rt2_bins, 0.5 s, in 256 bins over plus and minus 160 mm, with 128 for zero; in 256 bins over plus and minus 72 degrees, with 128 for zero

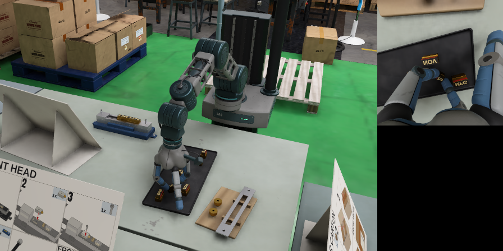R 695 -44 882, 0 0 -100, 53 -85 0, 13, tips 0 -15 158, 124 0 138, 0 17 158, -124 0 138. Base. Camera 1657 306 1703, -83 -26 -50, -32 95 4

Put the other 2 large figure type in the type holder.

0 128 128 142 128 128 128 255 128 136 123 120 128 135 128 117 120 136 128 135 128 128 128
